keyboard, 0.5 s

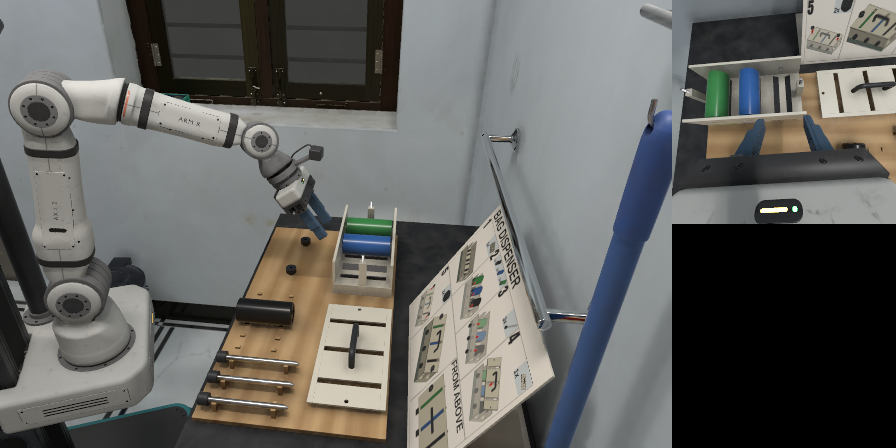R -29 563 936, 55 83 -7, -12 0 -99, 55. Base. Camera 1551, 0 51 86, 100 0 0

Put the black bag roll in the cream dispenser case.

> a87 f2 s82 j3
